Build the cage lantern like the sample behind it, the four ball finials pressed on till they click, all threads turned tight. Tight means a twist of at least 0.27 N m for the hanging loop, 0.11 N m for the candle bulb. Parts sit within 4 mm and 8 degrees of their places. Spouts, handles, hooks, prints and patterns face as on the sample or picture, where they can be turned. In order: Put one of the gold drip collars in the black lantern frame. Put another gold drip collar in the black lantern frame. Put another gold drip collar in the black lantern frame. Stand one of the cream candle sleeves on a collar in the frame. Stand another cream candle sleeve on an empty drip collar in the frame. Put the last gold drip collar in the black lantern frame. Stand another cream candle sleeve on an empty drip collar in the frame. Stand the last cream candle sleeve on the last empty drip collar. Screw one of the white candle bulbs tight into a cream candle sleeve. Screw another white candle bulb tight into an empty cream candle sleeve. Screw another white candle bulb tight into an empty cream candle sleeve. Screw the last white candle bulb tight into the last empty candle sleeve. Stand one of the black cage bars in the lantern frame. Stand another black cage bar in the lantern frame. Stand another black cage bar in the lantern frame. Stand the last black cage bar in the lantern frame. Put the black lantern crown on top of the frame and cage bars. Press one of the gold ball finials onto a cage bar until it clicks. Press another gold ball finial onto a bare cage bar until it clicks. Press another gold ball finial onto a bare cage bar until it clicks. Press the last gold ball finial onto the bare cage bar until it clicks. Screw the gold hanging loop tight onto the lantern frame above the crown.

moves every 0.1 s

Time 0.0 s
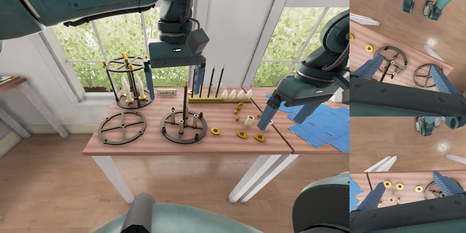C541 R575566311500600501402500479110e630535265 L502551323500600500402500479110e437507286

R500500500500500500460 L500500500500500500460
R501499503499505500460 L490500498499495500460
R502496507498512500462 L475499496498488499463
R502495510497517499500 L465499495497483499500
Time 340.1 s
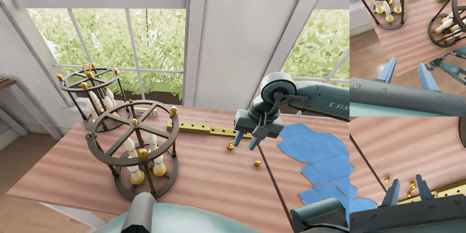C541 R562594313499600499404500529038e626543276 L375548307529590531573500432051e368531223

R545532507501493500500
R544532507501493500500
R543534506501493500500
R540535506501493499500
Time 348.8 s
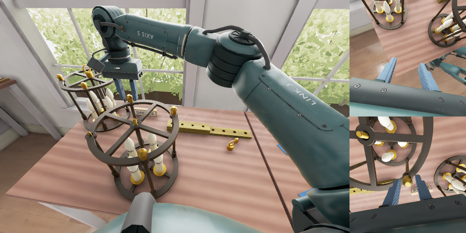C541 R463566343498600498401498512038e530525312 L375547307529591531573500432051e368531223

R500501500
hold
R501499500
R504487501500501500500
R511477502500502500500
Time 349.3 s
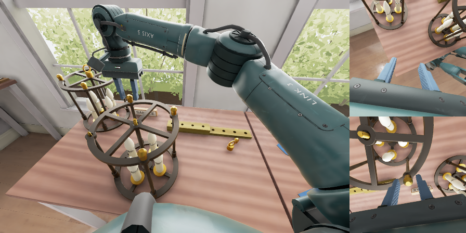C541 R464564343498600498401499513038e530524312 L375547307529591531573500432051e368531223

R528482504
R544496506500501500500
R552507508
R552512507
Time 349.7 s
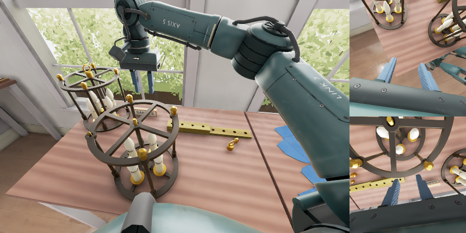C541 R477560345498600499401498515038e547522316 L375547307529591531573500432051e368531223

R551514506e551505504
R550516506
R550518506
R550520505
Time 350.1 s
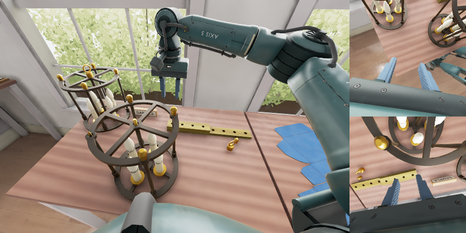C541 R499566348498600499401498515038e568526317 L375548307529590531573500432051e368531223

R549522502
R547524500500501499500
R545528498
R543530496499501499500
